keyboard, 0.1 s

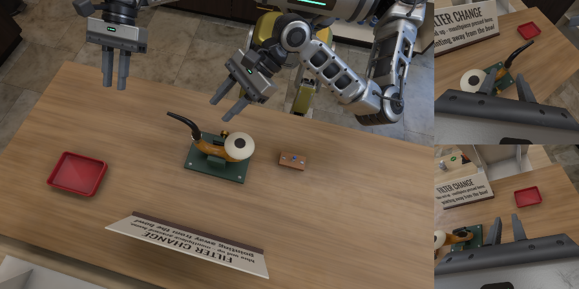R -221 456 355, -20 68 -70, -96 0 27, 22. L 13 497 317, -63 67 -38, -53 -1 85, 42. Camera 679, 1 91 41, 100 -1 0

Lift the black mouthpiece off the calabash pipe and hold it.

-
